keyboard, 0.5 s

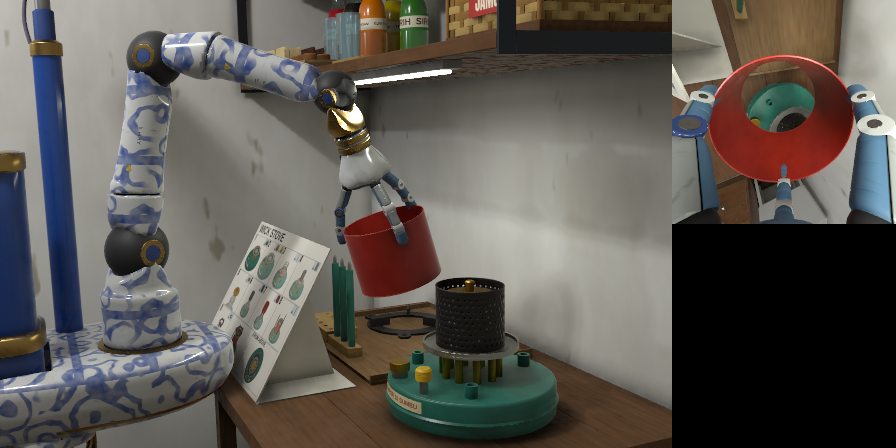R 81 196 1322, 33 93 19, 92 -27 -28, 142, tips 0 -82 146, 71 40 147, -68 39 147. Base. Camera 500, 0 14 99, 100 3 0

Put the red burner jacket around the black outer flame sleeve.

> a2 r18 s111 k1 q10 l3 x11
